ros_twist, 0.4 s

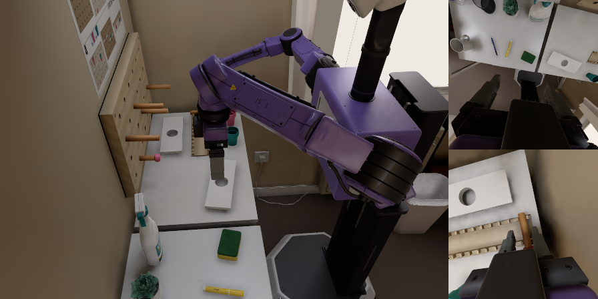R 508 -591 823, 42 -2 -91, -4 -100 0, 37. L 458 184 1188, 0 0 -100, 0 -100 0, 94. Base. Camera 467 749 1723, -4 -74 -67, -100 7 -2

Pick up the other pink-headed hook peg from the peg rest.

right_twist: {linear: {x: 0.000, y: -0.005, z: -0.003}, angular: {x: 0.00, y: 0.00, z: 0.00}}
right_gripper: {position: 0.037}
left_twist: {linear: {x: 0.000, y: 0.000, z: 0.000}, angular: {x: 0.00, y: 0.00, z: 0.00}}
left_gripper: {position: 0.094}
cmd_vel: {linear: {x: 0.000, y: 0.000}, angular: {z: 0.000}}
